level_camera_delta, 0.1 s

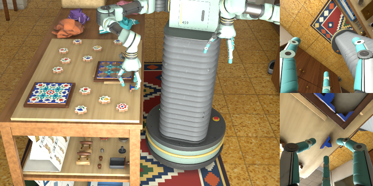R -32 968 1595, 0 100 0, 99 0 10, 64, tips 0 -40 147, 35 20 146, -35 20 146. L 402 794 1597, 0 100 0, -96 0 27, 142, tips 0 82 147, 71 -41 147, -71 -41 147. Base. Camera 1018, 1 54 84, 100 -1 0

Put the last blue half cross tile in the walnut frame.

R498510502500503500493t500504500i497498500m504498500 L500500500500500500500 B500500500
